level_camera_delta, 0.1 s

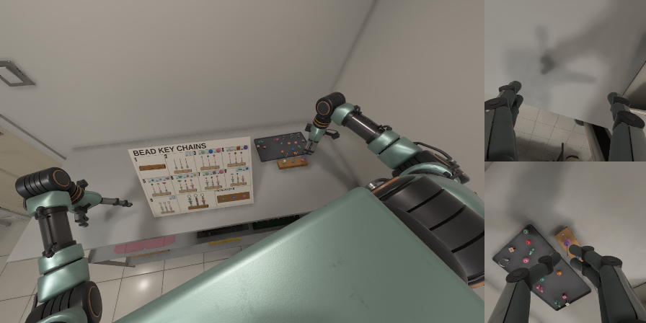R 304 573 483, 0 100 0, -40 0 -91, 12, tips 0 -15 146, 12 14 147, -12 15 147. L -512 610 198, 0 100 0, 90 0 44, 126, tips 0 75 145, 12 -74 147, -12 -74 147. Base. Camera 1486, 0 81 58, 100 0 0

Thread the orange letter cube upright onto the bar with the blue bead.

R497478506500532500501t500499500i500500500m500500500 L500500500 B500500500
